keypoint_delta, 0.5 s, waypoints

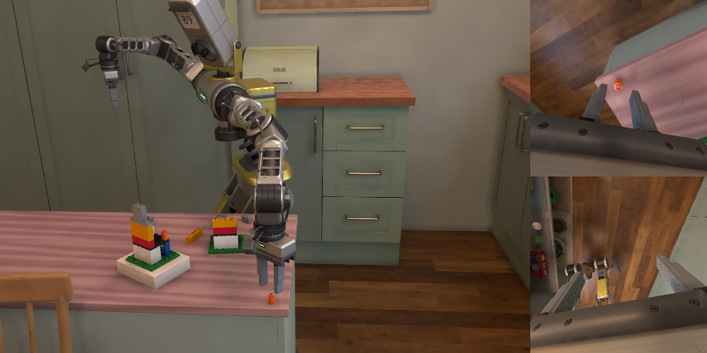R -578 471 2053, 0 100 0, -31 0 95, 110. L -6 674 1085, 0 100 0, -72 0 69, 35. Base. Camera 725, -1 36 93, 100 3 0

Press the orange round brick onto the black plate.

R500500500 L499520501502500498502499498 B500500500
